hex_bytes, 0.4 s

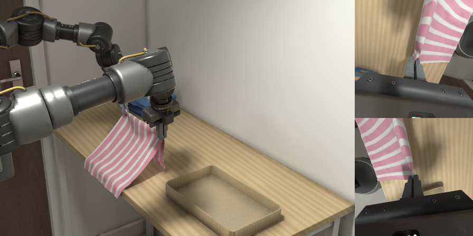R -51 713 1470, 0 96 29, 81 -17 56, 3. L -191 712 1670, 22 98 -2, -81 17 -56, 3. Base. Camera 867, 0 41 91, 100 0 0

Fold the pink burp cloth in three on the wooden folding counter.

7FB8B48137777FF7DCF2E7FA73E814879800812F3C800800800
